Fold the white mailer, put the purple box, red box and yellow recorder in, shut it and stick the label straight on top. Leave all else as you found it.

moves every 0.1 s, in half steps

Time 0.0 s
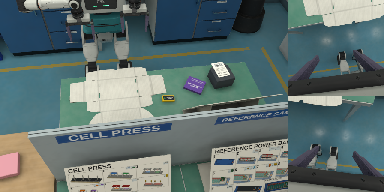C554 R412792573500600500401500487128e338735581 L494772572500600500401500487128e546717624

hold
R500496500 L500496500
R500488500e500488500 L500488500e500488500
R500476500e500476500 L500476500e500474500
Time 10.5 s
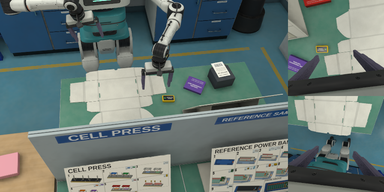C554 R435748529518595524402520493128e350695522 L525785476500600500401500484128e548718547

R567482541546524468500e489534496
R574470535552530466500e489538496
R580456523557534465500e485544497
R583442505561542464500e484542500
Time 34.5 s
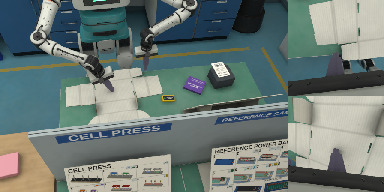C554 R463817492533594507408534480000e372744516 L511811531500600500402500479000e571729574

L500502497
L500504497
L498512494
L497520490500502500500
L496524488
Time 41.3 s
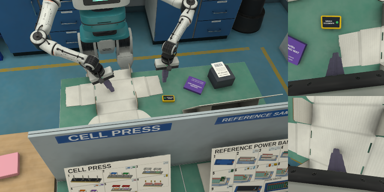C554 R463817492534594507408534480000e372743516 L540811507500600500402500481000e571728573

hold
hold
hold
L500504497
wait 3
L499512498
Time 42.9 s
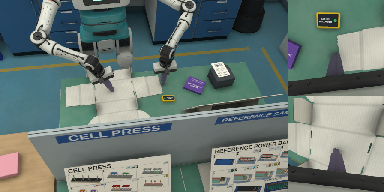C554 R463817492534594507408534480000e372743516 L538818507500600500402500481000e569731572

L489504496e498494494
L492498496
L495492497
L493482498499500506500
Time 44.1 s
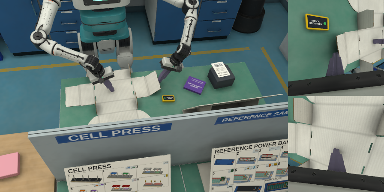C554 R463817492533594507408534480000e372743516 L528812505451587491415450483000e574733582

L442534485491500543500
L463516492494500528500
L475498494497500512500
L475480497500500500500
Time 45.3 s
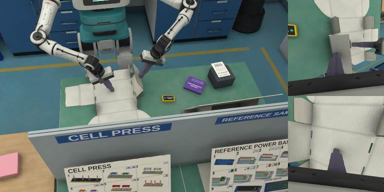C554 R463817492534594507408534480000e372743516 L502793500458590491411457483000e569728571

L475498494
L490500498
L506502501502500499500
L535506505502500493500
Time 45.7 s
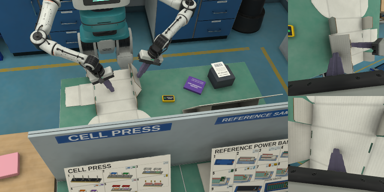C554 R463817492534594507408534480000e372743516 L501793500459591492411458483000e568727569

L566510512504500486500
L581502515505500478500e511478514
R504520505 L584492515508500468500e505470503
R504500505 L578478511507500464500e500468497
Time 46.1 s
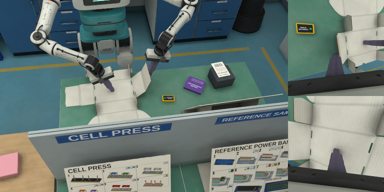C554 R463817492533594507408534480000e372743516 L518792503476597495405476482000e570723572

R500476503500502500500 L564472510507500464500e494466487
R489448499500502503500 L531460503507500467500
R469434494499504506500 L492454499506500475500
R440450492499502511500 L450470489501500494500
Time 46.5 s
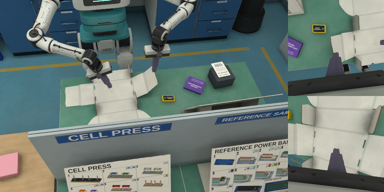C554 R459806492531595506407531482000e369739515 L521783503496600499402496481000e567717567

R411478492497500518500 L418498484497500512500
R392490489496500521500e448470508 L391516479496500524500
R380496491497500525500e442468513 L376524476496500527500
R378498492496500527500e444472517 L372536474494500525500
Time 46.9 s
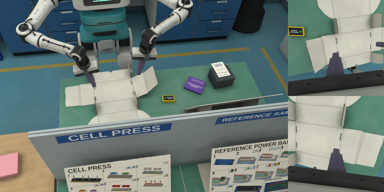C554 R434804490515599502403515481000e357732517 L497787498480598496404480481000e561720559

R385500497496500527500 L379550477495500522500
R410500516496500521500 L388562479497500518500
R439502539498500514500 L398568482498500514500e451540465
R471504567499500508500 L421558484498500510500
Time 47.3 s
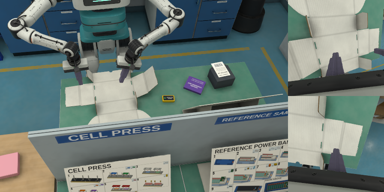C554 R417804495502600500402502481000e347729521 L474800494469595495407468482000e551729550

R496506585 L444540488497498505500
R507506579 L472522494
R508506558501500502500 L492508499498500501500
R504504530
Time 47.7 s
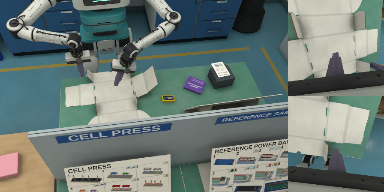C554 R418805510500600499402500481000e344731523 L468804493467594494408466482000e546732547

R502502512
hold
R500500500
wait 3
L501498502
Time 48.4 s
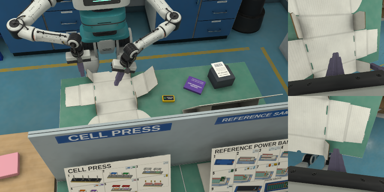C554 R418805511500600500402500481000e344731523 L468804493467594494408466482000e546732547

hold
L500500500
hold
hold
L497526500
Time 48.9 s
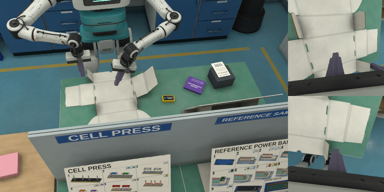C554 R418805511500600500402500481000e344731523 L468804493467594493408466482000e546732547

R503500500 L496552501
R514502502 L496564501
R527502504e524498486 L499562498
R536498507500498500500 L500548500
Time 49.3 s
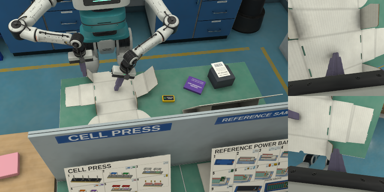C554 R422805511500600500402500481000e347731521 L468817493467594494408466482000e544738548

R538494506 L500532500
R539498507502500499500 L501526502
R539504504503500495500
R539510504503500485500
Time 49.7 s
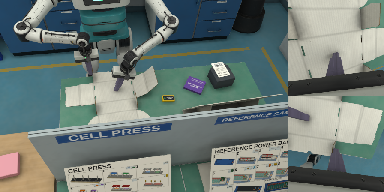C554 R431805513503600501402503481000e354732518 L468817493466594493408466482000e544739548

R539516507504500476500
R536522507506500475500
R534528504505500478500
R528532500503500482500
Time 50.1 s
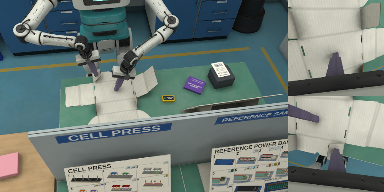C554 R438810515520598504404520481000e351737521 L468817493467594493408466482000e544739548

R521534501503500488500
R516532500
R510528500
R506522501
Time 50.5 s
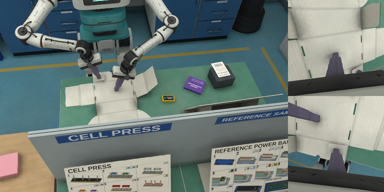C554 R441816515523597505405524481000e351741522 L468817493467594493408466482000e544739548

R504518499
hold
L498524501501500502500
hold
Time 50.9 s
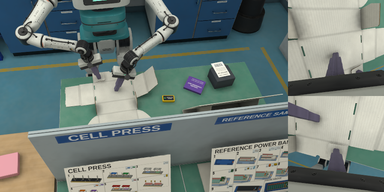C554 R441816515523597504405524481000e352741522 L468817493466594493408465482000e544739548

hold
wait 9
R502510499
R497494497500500500500e497488497
R489474496500500503500
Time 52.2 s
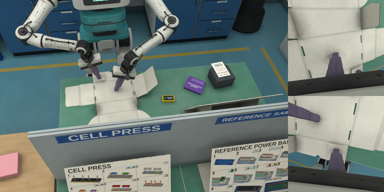C554 R441815515523597504405523481000e352740521 L468817493466594493408465482000e544739548

R471454493497500512500 L501524502
R456448489496500524500
R443462487495500529500
R434478481495500529500
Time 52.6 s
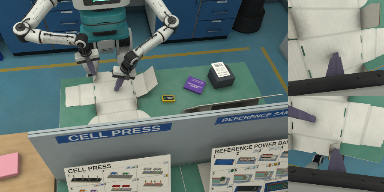C554 R432806514509600501402509481000e352733519 L468817493466594493408465482000e544739548

R425490470498500520500
R419498457
R411502446e436482536
R407506439e440484538
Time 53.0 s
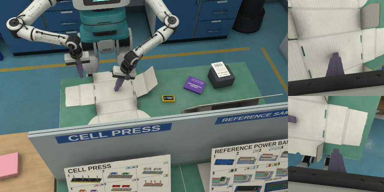C554 R415804505500600500402500481000e342729524 L468817493466594493408465482000e544739548

R412512429e454488532
R420518423
R432522416
R444526414
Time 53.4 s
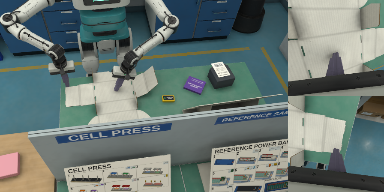C554 R397807489500600501402500480000e335728529 L468817493466594493408465482000e544739548

R459524430
R474518452
R487510474
hold
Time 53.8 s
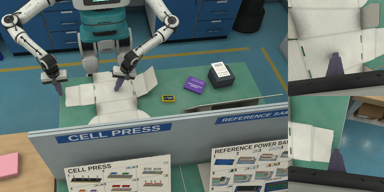C554 R391811479500600501402500480000e337729528 L468817493466594493408465482000e544739548

hold
R500502497
R500504497
R502512496
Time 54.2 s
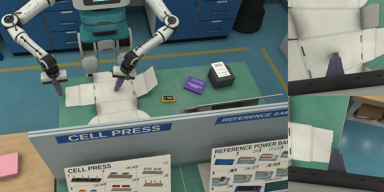C554 R391811478500600500402500480000e337729528 L468817493466594493408465482000e544739548

R503522497
R504526499
R504528499
R503526497
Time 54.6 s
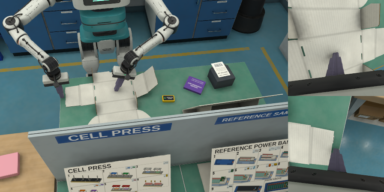C554 R391816478500600500402500481000e338732528 L468817493466594493408465482000e544739548

R505522496
R509514498
R510506500
R513504500
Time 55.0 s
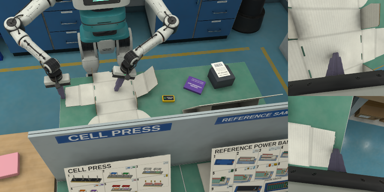C554 R393818478500600500402500481000e339733527 L468817493466594493408465482000e544739548

R511502501
R510498500
R507492499
R508482501501500494500
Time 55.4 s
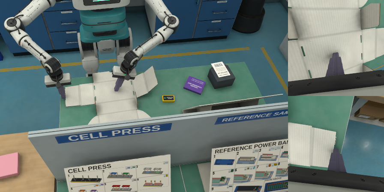C554 R393817478499600500402499481000e339733527 L468817493466594493408465482000e544739548

R511474501501500489500
R516470500504500479500e478488515
R518470503507500471500e474488518
R522474502510500461500
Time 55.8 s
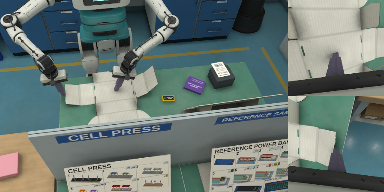C554 R395810479515599503403516481000e335730530 L468817493466594493408465482000e544739548

R527486504509498454500
R536506507510498448500
R549526510510500448500
R566536512510500451500
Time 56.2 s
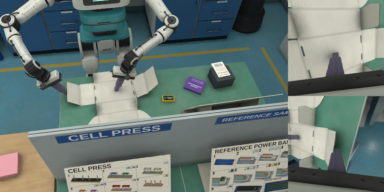C554 R400811480545589509413546483000e330735535 L468817493466594493408465482000e544739548

R559534507507500458500
R539516504506500472500
R527498504503500488500
R527480504500498500500
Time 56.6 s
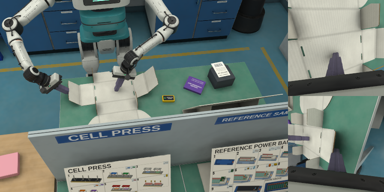C554 R408813481563577512424564486000e331740536 L468817493466594493408465482000e544739548

R528464506499498508500 L498524501502500499500
R539444507499498511500
R554436510498498514500e509464480
R570440513497498515500
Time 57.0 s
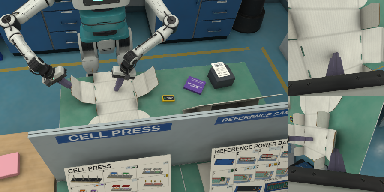C554 R413800482552585509417553484000e331734534 L468817493467594493408466482000e544739548

R579452516498498517500
R582472516498498514500 L497526503
R564480510498500514500
R543490506499500508500
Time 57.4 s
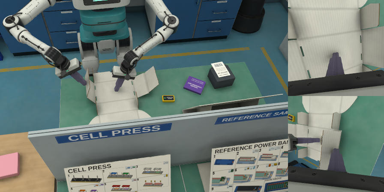C554 R428793485542590508411543483000e340730526 L468817493466594493408466482000e544739548

R527498504
hold
R496504498
R467508493499500506500
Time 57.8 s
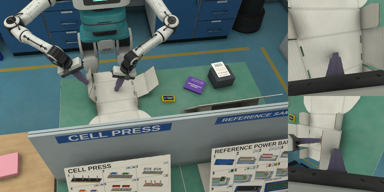C554 R429792485541591508411542482000e341729525 L468817493466594493408466482000e544739548

R438510486498500514500
R422500483496500524500e485476507
R418488481495500532500e493468501
R424478482493500536500e499464496
